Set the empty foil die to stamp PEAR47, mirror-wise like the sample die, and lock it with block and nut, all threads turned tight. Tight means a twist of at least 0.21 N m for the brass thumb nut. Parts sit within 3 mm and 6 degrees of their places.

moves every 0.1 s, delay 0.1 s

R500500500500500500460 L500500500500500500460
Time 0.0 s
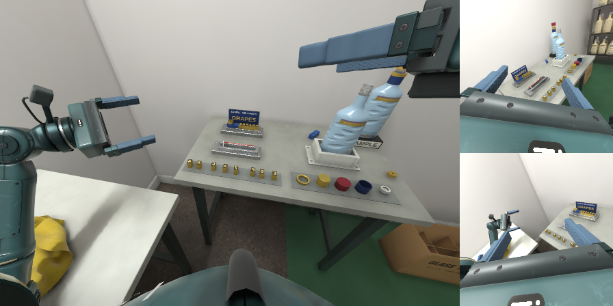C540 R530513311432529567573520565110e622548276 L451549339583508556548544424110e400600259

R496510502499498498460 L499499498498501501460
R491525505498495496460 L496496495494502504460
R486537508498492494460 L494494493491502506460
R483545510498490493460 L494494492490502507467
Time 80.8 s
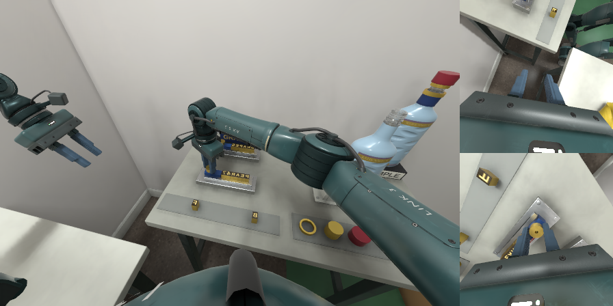C540 R482606352500600500441500581027e542551307 L408579334550587496492500400036e372553264

R500501499500555500490
R500501499500555500500e498506499
R500501499500555500500
R500501498500555500500
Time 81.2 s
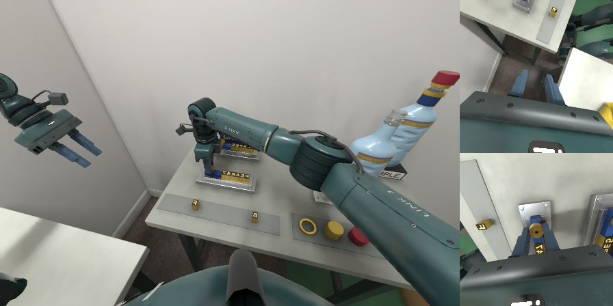C540 R482606352500600500520500598027e541552307 L408579334550587496492500400036e372553264

R500501498501555500500
R500501498500555500500
R500501498500555500500
R500501498500554500500e497507499
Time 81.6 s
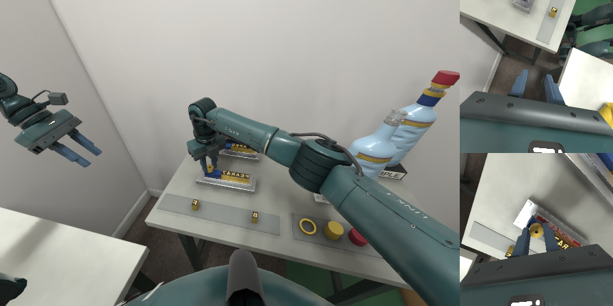C540 R482606352499600501586500551027e541554306 L408579334550587496492500400036e372553264

R500501497500554500500
R500501497500555500500
R499501497499555500500
R499501497499555500500
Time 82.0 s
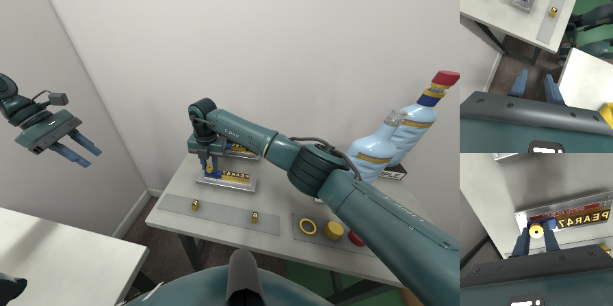C540 R482606352500600501595501470027e541556306 L408579334550587496492500400036e372553264

R499501497499555500500
R499501497499554500500
R499501497500554500500e497509497
R499501497500554500500
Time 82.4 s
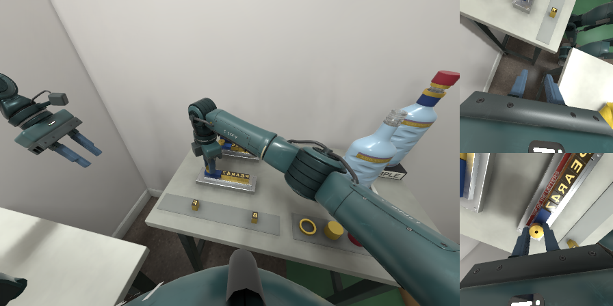C540 R482606352500600501542500409027e540558305 L408579334550587496492500400036e372553264

R499501497500555500500
R498501497500547500510
R498501498500509500508
R500501499500467501500
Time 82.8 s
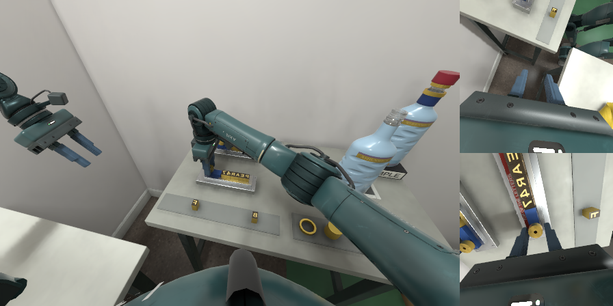C540 R482606352500600500474500403036e539560304 L408578334550587496492500400036e372553264

R501500501500449501500
R500500501500446500500
R500499500500445500500
R500499500499445500500
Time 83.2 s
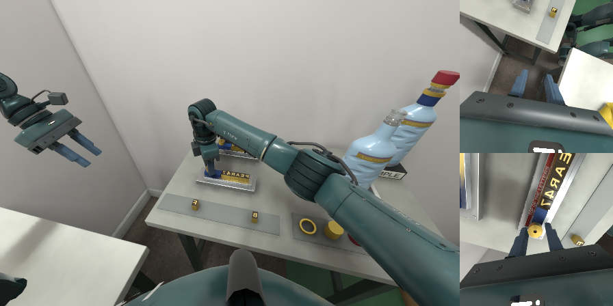C540 R482606352500600500547500412035e540559305 L408578334550587496492500400036e372553264

R500500500499445500500
R499500500500445500500
R500500501500445500500
R500500501500445500500
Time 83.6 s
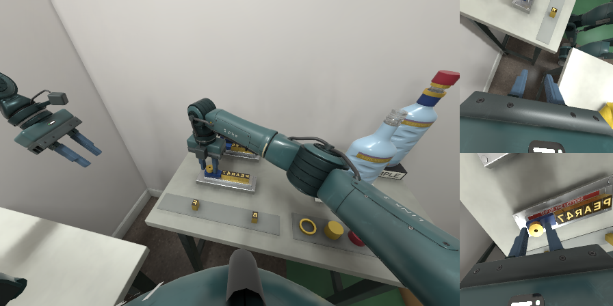C540 R482606352500600500597500476035e541556306 L408578334550587496492500400036e372553264

R500500500499445501500e502499500
R500500500499445500500
R500500500500445500500
R500499500500445500500
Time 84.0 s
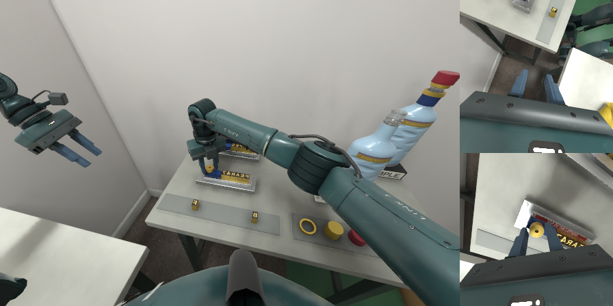C540 R482606352500600500583500555035e541555306 L408579334550587496492500400036e372553264

R501500500500445500500
R500500500499445501500
R500500500499445500500
R500500501500444500500
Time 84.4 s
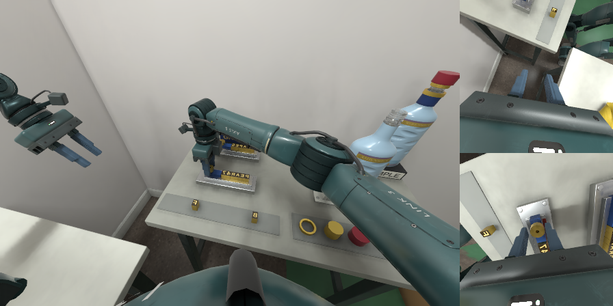C540 R482606352500600500515500599035e542553307 L408579334550587496492500400036e372553264

R500500500500445500500
R500500500500446500500
R500500500499445500500
R500499500499445500500e499500500
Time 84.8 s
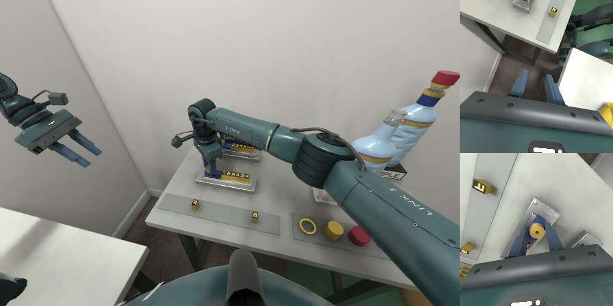C540 R482606352500600500436500577035e542551307 L408579334550587496492500400036e372553264

R500499500500445500500
R500500500500445500500
R500500501500445500500
R500501500499452500485
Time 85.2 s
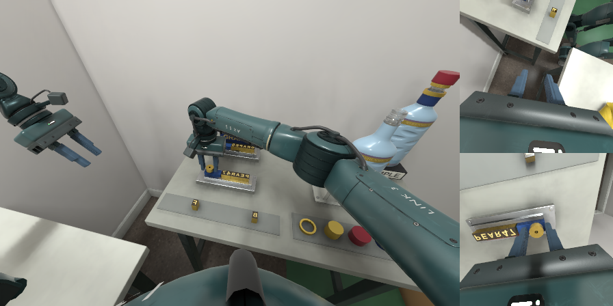C540 R482606352500600500400500505035e542550307 L408578334550587496492500400036e372553264

R500500500500491500500
R500500500500533500500
R499500499500552500500
R499500499500555500500
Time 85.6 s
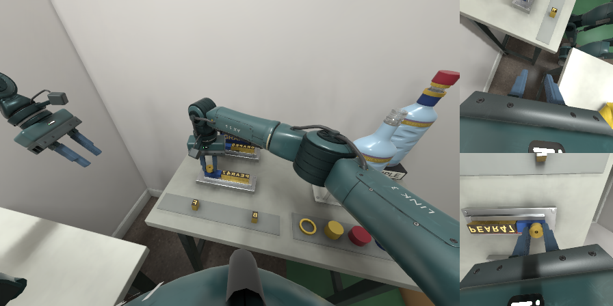C540 R482606352500600500401500510026e542550307 L408578334550587496492500400036e372553264

R500500499500554500500
R500500499500555500491e499506499
R500500499500556500500
R500500499501556500500
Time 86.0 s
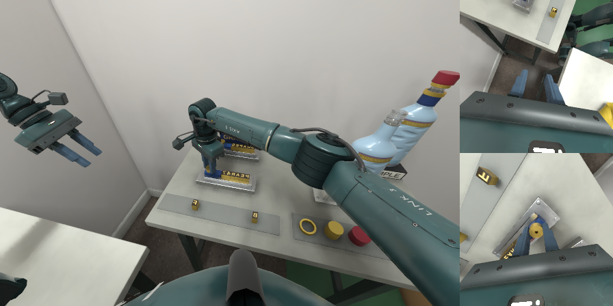C540 R482606352500600500441500581025e542551307 L408579334550587496492500400036e372553264

R500500499501554500500
R500500499500555500500
R500500499500555500500
R500500498500555500500
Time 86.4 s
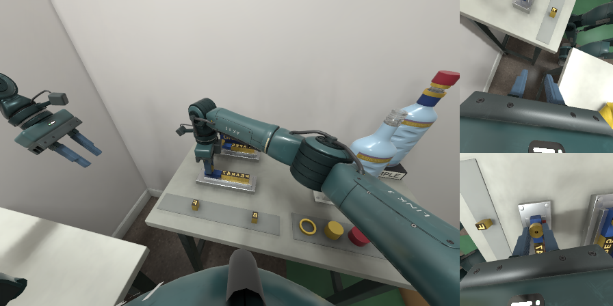C540 R482606352500600500520500598025e542553307 L408579334550587496492500400036e372553264

R500500498500555500500
R500500498500555499500e498506498
R500500498500555499500
R500500498500554499500
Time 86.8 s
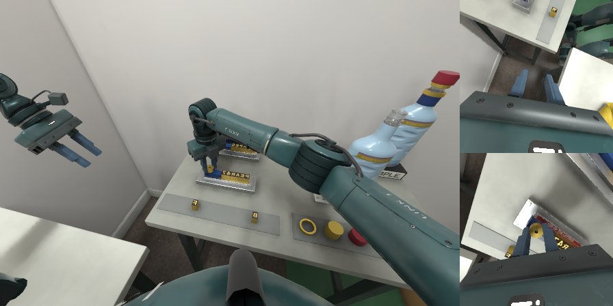C540 R482606352499600500586500551025e541554306 L408579334550587496492500400036e372553264

R500500498500555499500
R500500498500555499500
R500500498500555499500
R499500497500555499500e497507497
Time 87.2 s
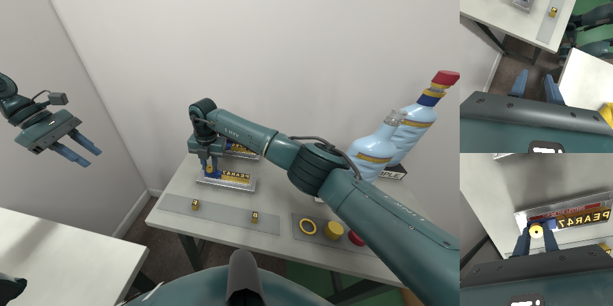C540 R482606352499600500596501471025e541556306 L408579334550587496492500400036e372553264

R499501497500555499500
R499501497500555500500
R499501497500554500500
R499501497500555500500
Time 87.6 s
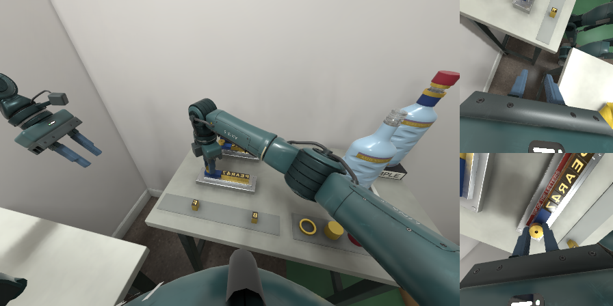C540 R482606352500600501542501409025e540558305 L408579334550587496492500400036e372553264

R499501498500555500500
R499501498500551500500
R499501498500532500500
hold
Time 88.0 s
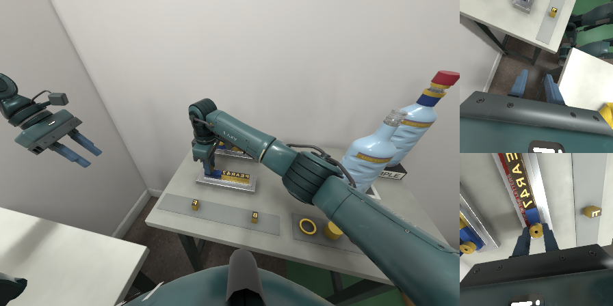C540 R482606352500600500467500405025e539560304 L408579334550587496492500400036e372553264

hold
hold
R500500500500500500500
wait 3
R499500499500477500510
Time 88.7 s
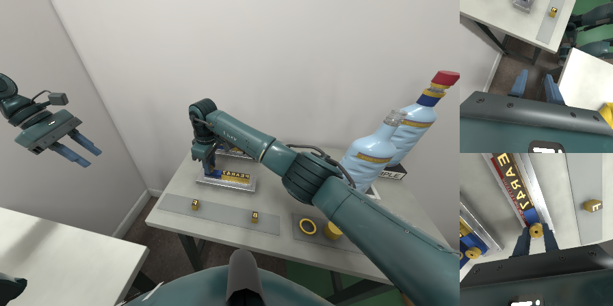C540 R482606352500600500463500407025e539560304 L408579334550587496492500400036e372553264

R499500498500454500500
R499501498500446500500
R500500500500446500500
R500499501499446500500
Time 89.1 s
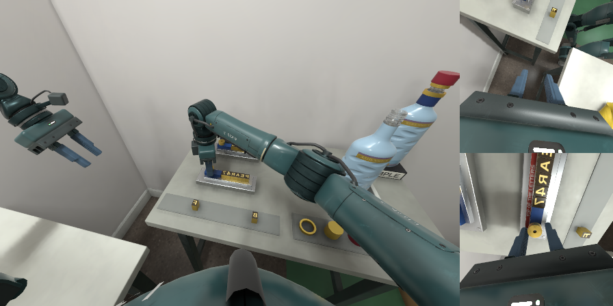C540 R482606352500600500527501404035e540559305 L408579334550587496492500400036e372553264

R501500501499447500500
R500500500500446500500
R500500500500446500500
R500500500500446500500
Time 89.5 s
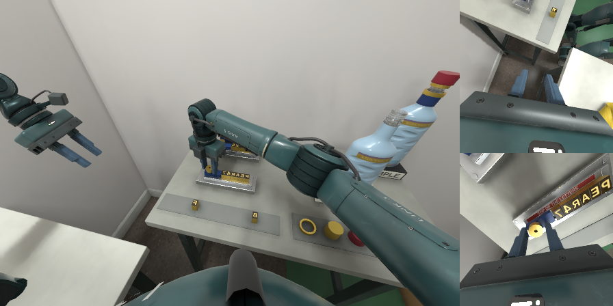C540 R482606352500600500589500454035e541556306 L408579334550587496492500400036e372553264

R500500500499446500500
R500499500499447500500
R500499500500447501500
R500500500500446501500e502500501
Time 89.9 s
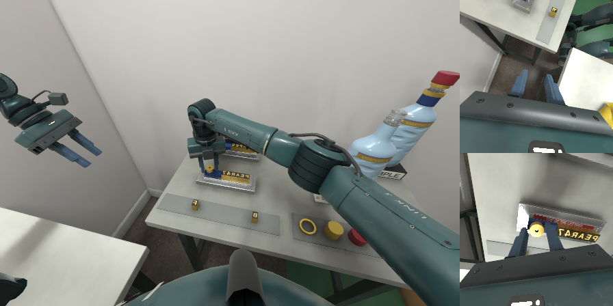C540 R482606352500600500594500533035e541554306 L408579334550587496492500400036e372553264

R500500501500446500500
R500500500500446500500
R500500500500446500500
R500500500499447500500
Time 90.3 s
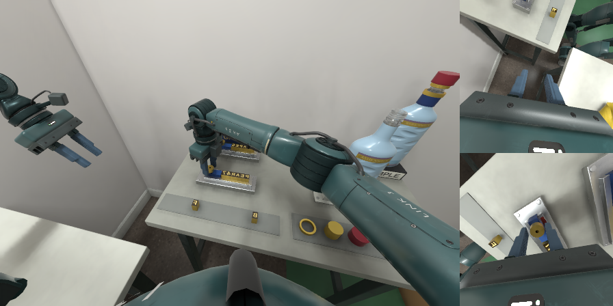C540 R482606352500600500541500591035e542553307 L408579334550587496492500400036e372553264

R500500500499447500500
R500500500500446500500
R500500501500446500500
R500500500500446500500
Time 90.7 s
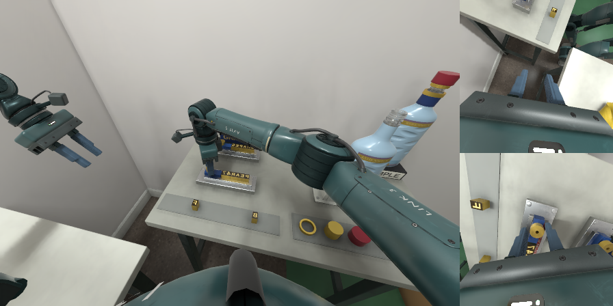C540 R482606352500600500462500592035e542551307 L408579334550587496492500400036e372553264

R500500500500446500500
R501500500499446500500
R500500500499446500500
R499500500500446500500e499501500
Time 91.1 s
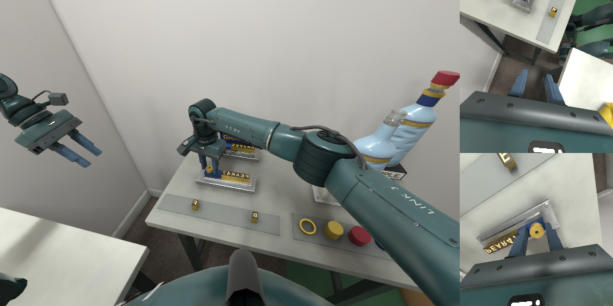C540 R482606352500600500406500535035e542550307 L408579334550587496492500400036e372553264

R500500500500447500500
R500500500500447500500
R500499500500450500500
R500500500500468500500
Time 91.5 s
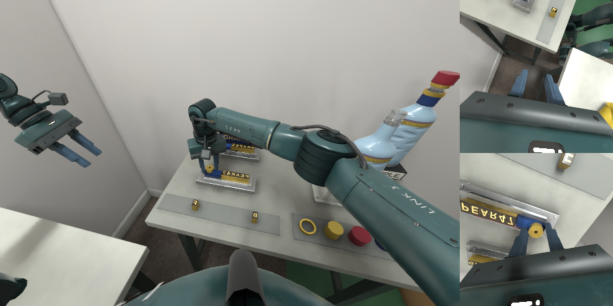C540 R482606352499600500410500456035e542550307 L408579334550587496492500400036e372553264

hold
hold
hold
R500500500500522500484
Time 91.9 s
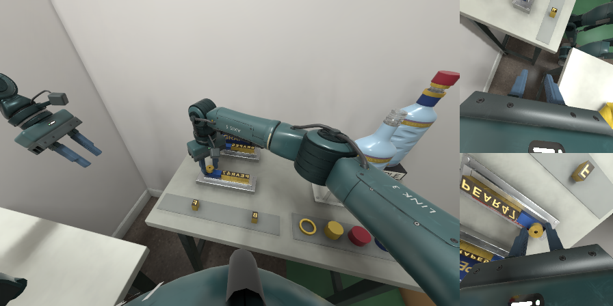C540 R482606352499600500420500440035e543549307 L408579334550587496492500400036e372553264

R500500500500545500500
R500500500500553500500
R499500499500553500500
R500500499500552500500
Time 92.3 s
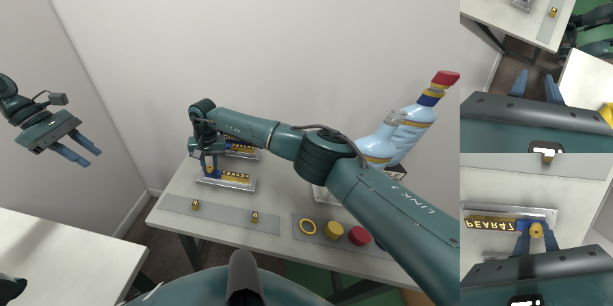C540 R482606352500600500400500500026e542549307 L408579334550587496492500400036e372553264

R500500499500553500500
R500500500500553500490e498506499
R500500500500553500500
R500500499500553500500
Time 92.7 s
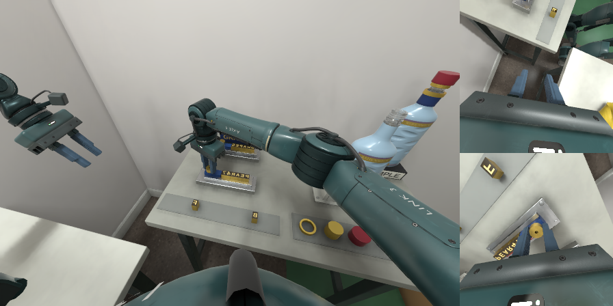C540 R482606352500600500430500571025e542551307 L408579334550587496492500400036e372553264

R500500499500553500500
R500500499501553500500
R500500499501553500500
R500500499500554500500
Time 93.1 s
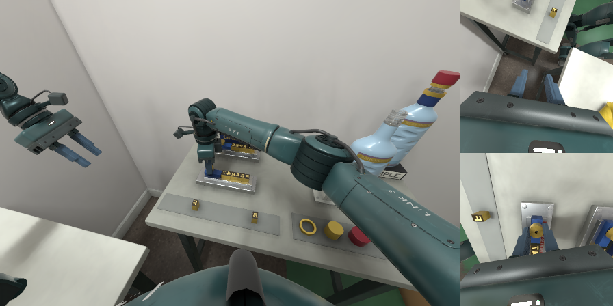C540 R482606352500600500503500600025e542552307 L408579334550587496492500400036e372553264

R500500499500553500500
R500500498500553500500
R500500498500553500500
R500500498500553499500e499507497
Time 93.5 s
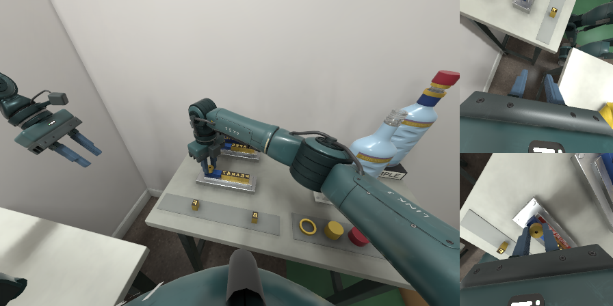C540 R482606352499600500575500566025e542553306 L408579334550587496492500400036e372553264

R500500498500552499500
R500500498500553499500
R500500498500553499500
R500500497500553499500
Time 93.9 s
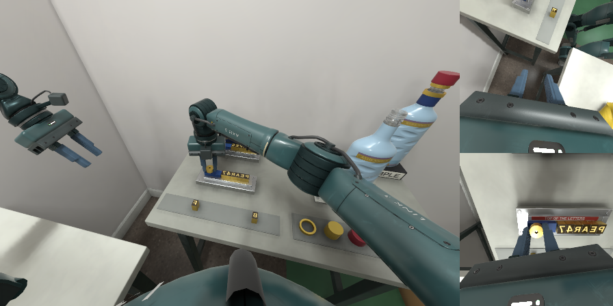C540 R482606352499600500600501492025e541555306 L408579334550587496492500400036e372553264

R499500497500553499500
R499500497500553500500
R499500497500553500500
R499500498500552500500
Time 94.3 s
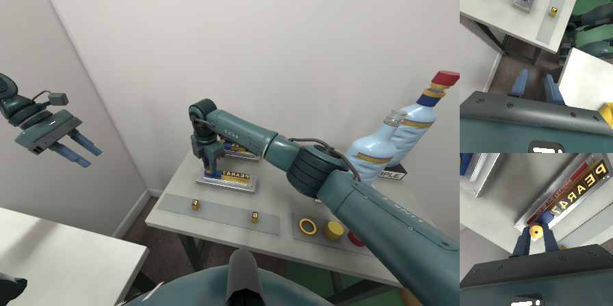C540 R482606352500600501563501423025e541557305 L408579334550587496492500400036e372553264

R499500498500552500500
R500500500500500500500
hold
hold
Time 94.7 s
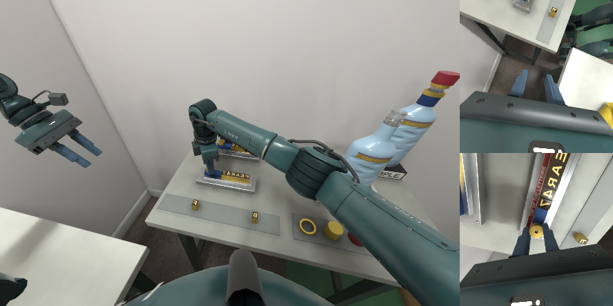C540 R482606352500600501536501407026e540557305 L408579334550587496492500400036e372553264

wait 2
R500500500500499500500
R500500500500505500500
R500500500500511500500
R500500500500510500500
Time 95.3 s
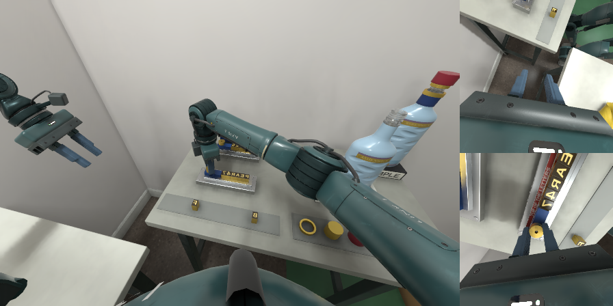C540 R482606352500600501536501407025e540557305 L408579334550587496492500400036e372553264

hold
hold
R500499500500503500520
hold
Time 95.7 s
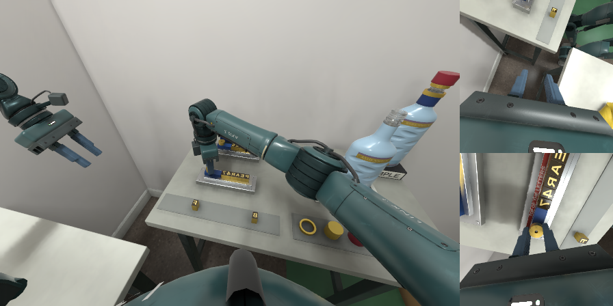C540 R482606352500600501529501404025e540557305 L408579334550587496492500400036e372553264

R500498500
R500496500
R500486500
R500476499500499500500
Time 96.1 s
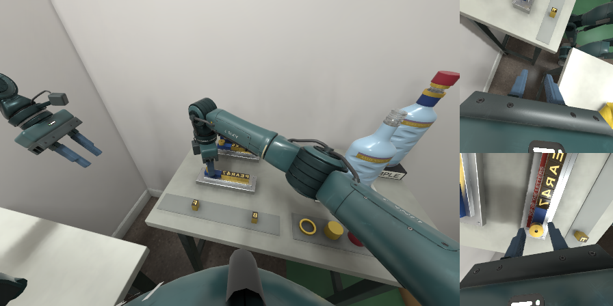C540 R482605352500600501527501404045e540557305 L408579334550587496492500400036e372553264

R502474498502497501500
R503478496505495501500
R504482495508492502500
R505485494510489503500
